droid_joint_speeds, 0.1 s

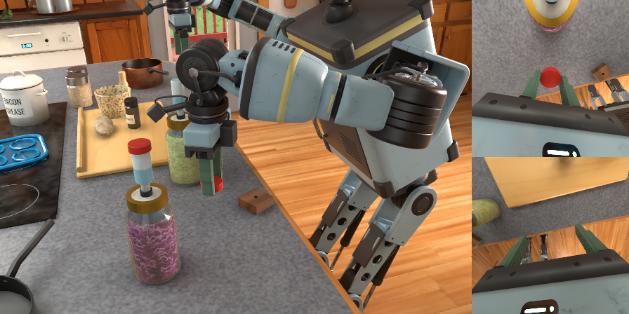R joints 139 52 -90 103 -69 107 -126, 448 -277 263, 0 -1 -100, 1 -100 1, 94. L joints 134 55 -97 87 102 -101 1, 523 368 198, 0 0 -100, -53 -85 0, 38. Torso joints 444. Base. Camera 668 1030 592, -24 -86 -46, -96 29 -3

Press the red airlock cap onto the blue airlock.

[-0.01, 0.00, -0.01, 0.01, -0.01, -0.01, 0.00, 0.15, 0.46, -0.31, -0.14, -0.37, 0.29, -0.27, -0.02, 0.74, 0.004, 0.000, 0.000, 0.00]
